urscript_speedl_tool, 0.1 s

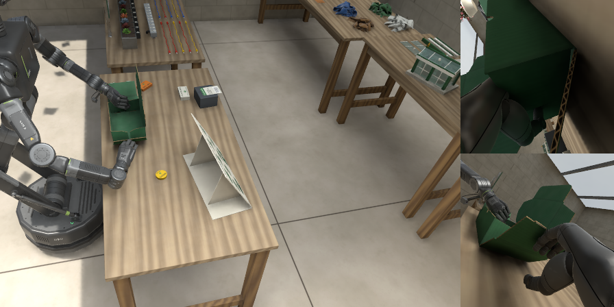R -386 1263 1270, 1 64 77, 9 -77 64, 44, tips 15 17 124, 21 76 125, 4 77 125, -13 77 122, -28 79 109. L -442 1272 1645, 86 44 27, -30 0 95, 0, tips 18 -37 107, 19 -51 108, 6 -45 62, -10 -43 56, -22 -41 51. Base. Camera 1324, 6 70 72, 100 -9 0

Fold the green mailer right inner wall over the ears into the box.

speedl(in_tool([0.000, 0.000, 0.000, 0.00, 0.00, 0.00]), a=5) # right
rq_move(138) # right
set_thumb([0.000, 0.000, 0.000]) # right
set_index([0.000, 0.000, 0.000]) # right
set_middle([0.000, 0.000, 0.000]) # right
set_ring([0.000, 0.000, 0.000]) # right
set_little([0.000, 0.000, 0.000]) # right
speedl(in_tool([0.000, 0.000, 0.000, 0.00, 0.00, 0.00]), a=5) # left
rq_move(255) # left
set_thumb([0.000, 0.000, 0.000]) # left
set_index([0.000, 0.000, 0.000]) # left
set_middle([0.000, 0.000, 0.000]) # left
set_ring([0.000, 0.000, 0.000]) # left
set_little([0.000, 0.000, 0.000]) # left
set_base([0.000, 0.000, 0.00])
